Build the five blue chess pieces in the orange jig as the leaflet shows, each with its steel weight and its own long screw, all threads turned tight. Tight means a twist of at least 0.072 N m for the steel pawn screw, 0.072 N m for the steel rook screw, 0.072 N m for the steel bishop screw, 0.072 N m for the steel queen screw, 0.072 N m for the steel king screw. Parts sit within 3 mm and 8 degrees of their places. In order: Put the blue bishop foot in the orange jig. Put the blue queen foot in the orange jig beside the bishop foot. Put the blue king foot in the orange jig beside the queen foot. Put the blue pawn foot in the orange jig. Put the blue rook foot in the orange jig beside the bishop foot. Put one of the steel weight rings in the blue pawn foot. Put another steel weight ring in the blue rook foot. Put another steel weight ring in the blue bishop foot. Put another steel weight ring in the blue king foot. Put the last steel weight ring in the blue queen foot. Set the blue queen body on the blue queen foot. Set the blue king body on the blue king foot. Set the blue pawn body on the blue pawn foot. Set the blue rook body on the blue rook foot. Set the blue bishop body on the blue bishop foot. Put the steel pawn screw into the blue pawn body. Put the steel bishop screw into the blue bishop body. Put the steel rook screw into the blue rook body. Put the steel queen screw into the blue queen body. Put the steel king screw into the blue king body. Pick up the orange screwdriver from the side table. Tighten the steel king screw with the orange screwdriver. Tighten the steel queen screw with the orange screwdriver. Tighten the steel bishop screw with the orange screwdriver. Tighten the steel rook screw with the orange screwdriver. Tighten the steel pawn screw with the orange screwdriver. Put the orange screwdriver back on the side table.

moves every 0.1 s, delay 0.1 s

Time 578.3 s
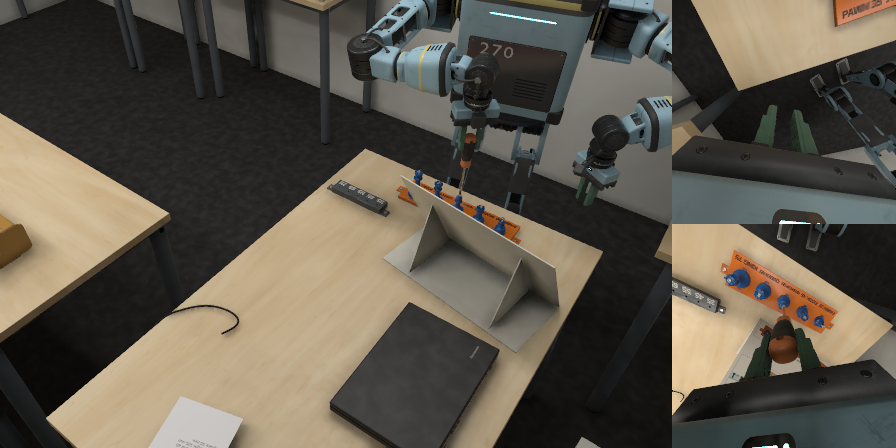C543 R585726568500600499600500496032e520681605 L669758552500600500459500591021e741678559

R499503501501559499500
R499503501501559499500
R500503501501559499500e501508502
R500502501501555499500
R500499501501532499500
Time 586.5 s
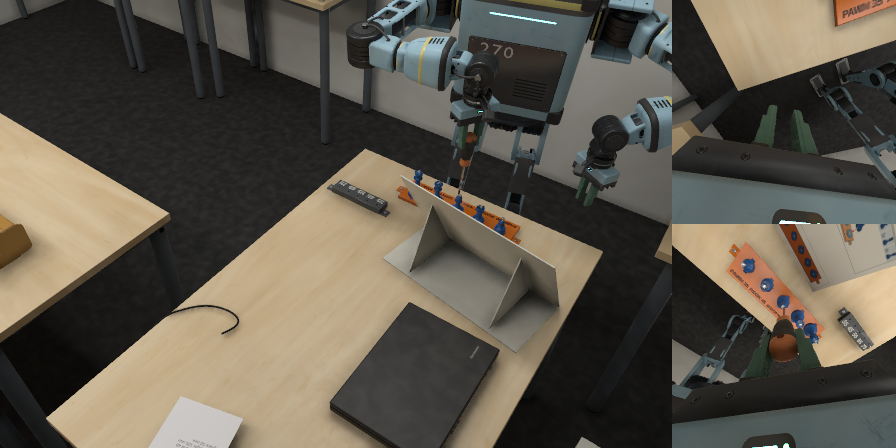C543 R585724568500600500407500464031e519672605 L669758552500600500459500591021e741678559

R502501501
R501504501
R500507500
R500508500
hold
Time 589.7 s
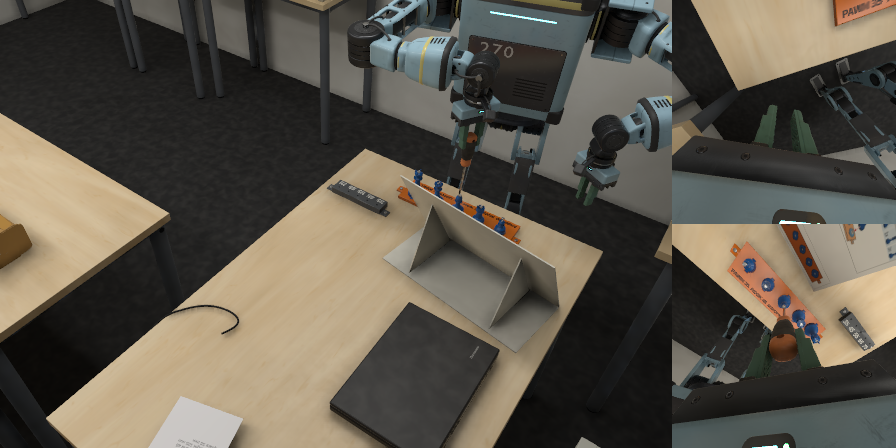C543 R586725569500600500407500464031e519672605 L669758552500600500459500591021e741678559

R500502500
R499498500
R498497501
R498498502
R499501501
R500505500
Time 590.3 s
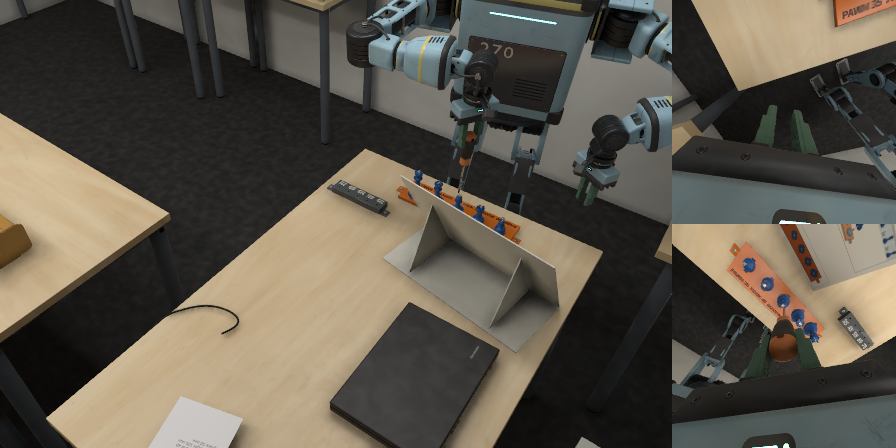C543 R585724569500600500407500464031e518672605 L669758552500600500459500591021e741677559

R500507500
R500507500
hold
hold
hold
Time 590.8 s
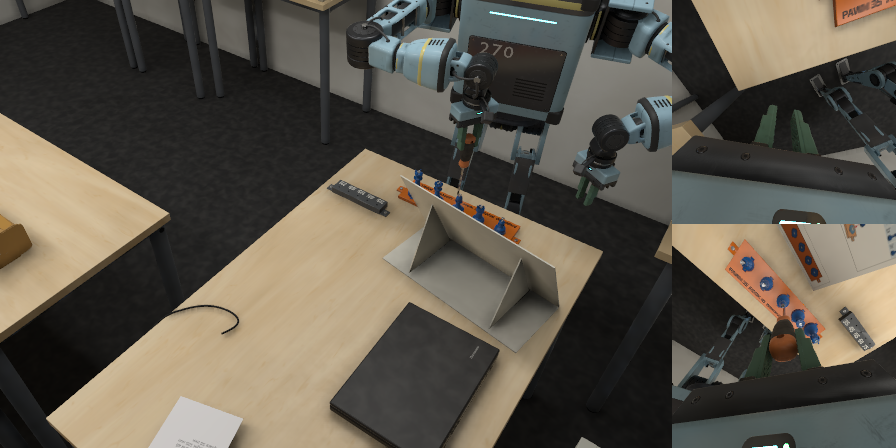C543 R585726569500600500407500464031e518673605 L669758552500600500459500591021e741677559

R500503500500525500500
R500503500500549499500e499503501
R500503500500557500500
R500503499500559500500
R500503499500559500500
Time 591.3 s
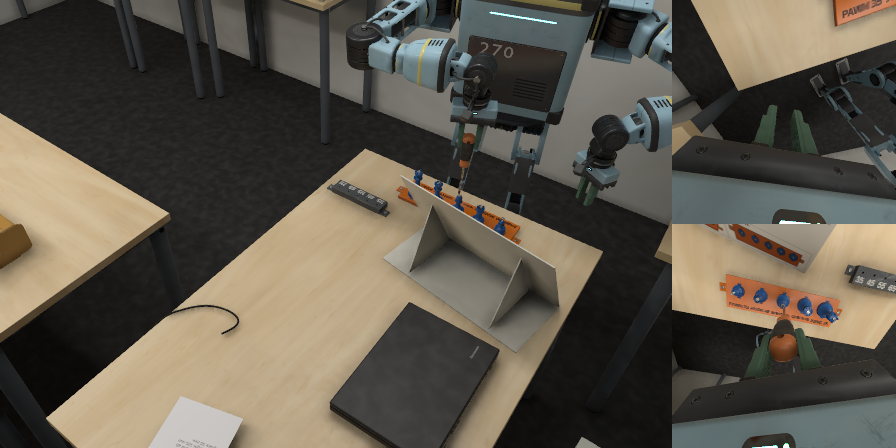C543 R585726569501600500405500532031e518674605 L669758552500600500459500591021e741678559

R500503499500558501500e502503499
R500503498500558501500
R500500498500558500500
R500501499500558500500
R500501498500558500500e501503500
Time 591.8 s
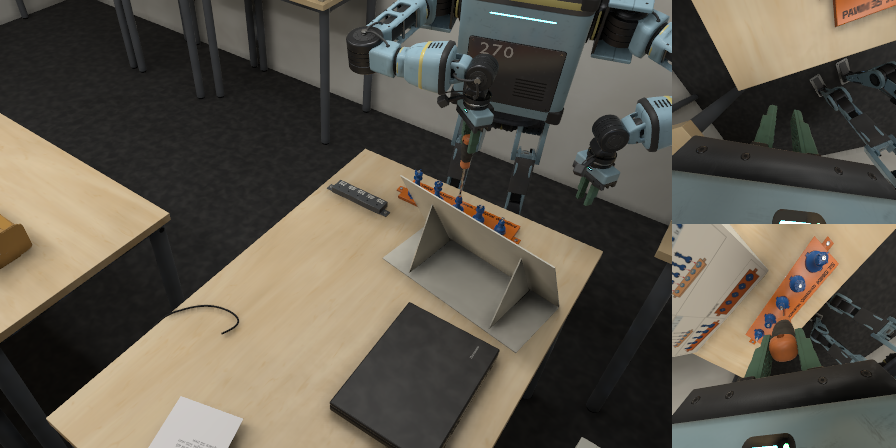C543 R585727569500600500486500599031e519677605 L669758552500600500459500591021e741677559

R500500498500558499500
R499499499500558499500
R499500500501558500500
R499500499501557500500e500503500
R499500499500557499500
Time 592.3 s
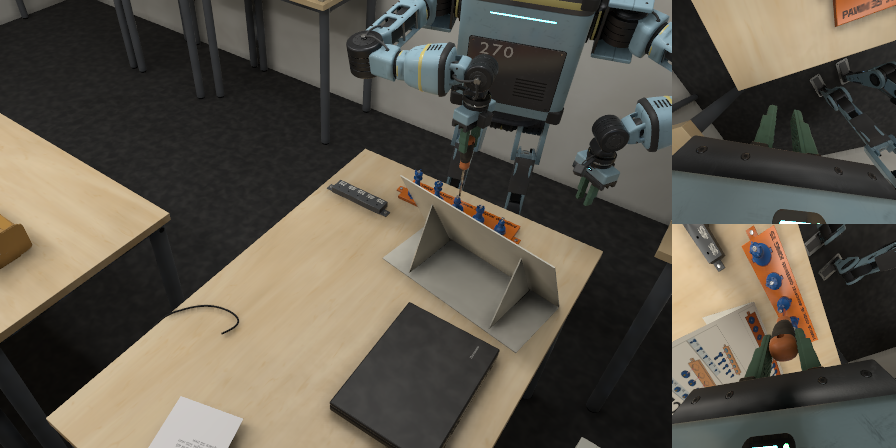C543 R585727568500600500582500557031e520680606 L669758552500600500459500591021e741677559

R498500500500558499500
R498500501501558500500
R499500501501558500500e501504501
R500500500500558500500
R499500500500557499500
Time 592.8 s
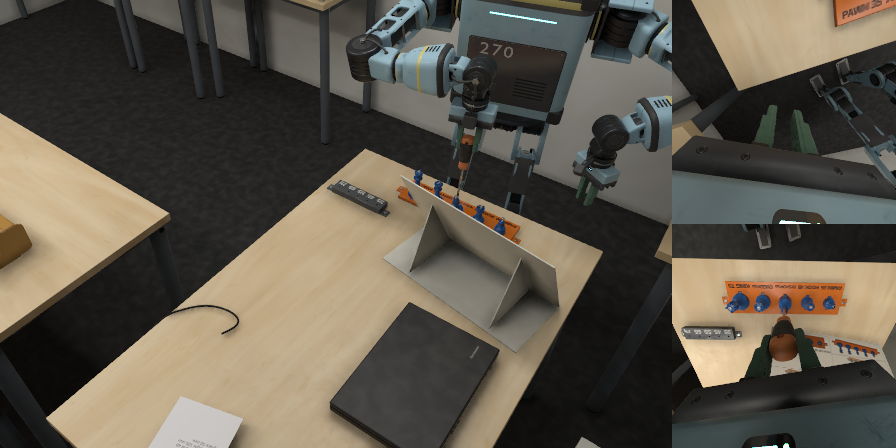C543 R584727568500600500587500451031e520682606 L669758552500600500459500591021e741677559

R499501501500557499500e500507502
R499499501500553500500
R500496501500529500500
R500493500500500500500
R500494499500472500500
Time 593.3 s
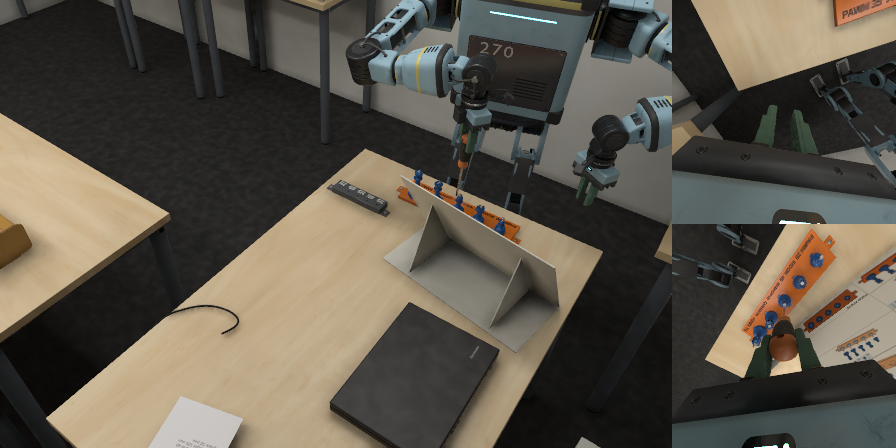C543 R584726569500600500527500404031e520685607 L669758552500600500459500591021e741677559

R501498499500453500500
R501500499500445501500
R501500499499444501500e499491498
R501500500500444500500
R501500500500444500500
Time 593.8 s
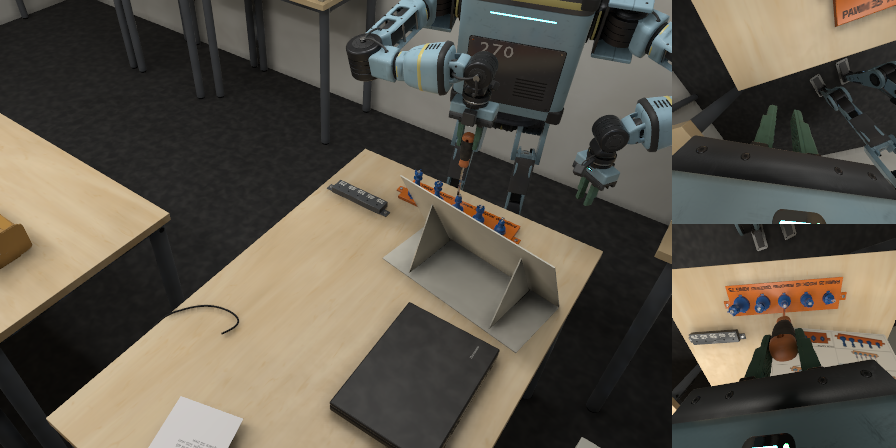C543 R584725568500600500593500463031e520682606 L669758552500600500459500591021e741677559

R501500500500444501500
R501500500500443501500
R501500500500443500500
R501500501499444500500e498493500
R501500501499444500500
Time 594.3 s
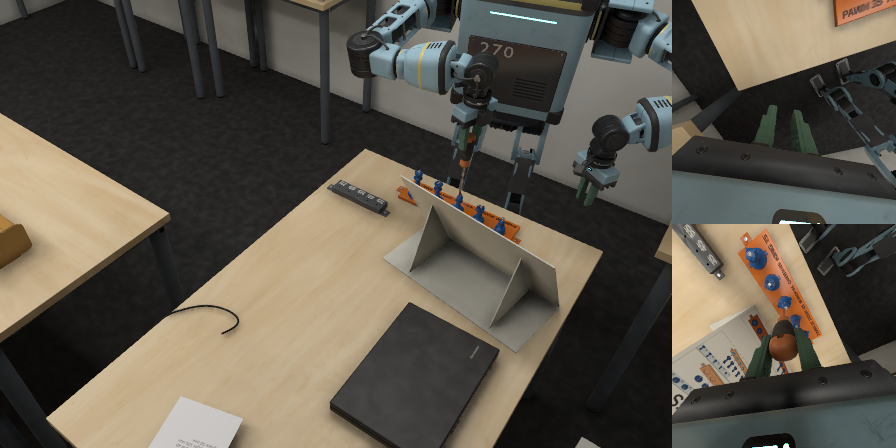C543 R585725568500600500576500565031e520679605 L669758552500600500459500591021e741677559

R501499501500443500500
R501500501500443500500
R501500501500443500500
R500500502500444501500
R500501502500444500500e498494500
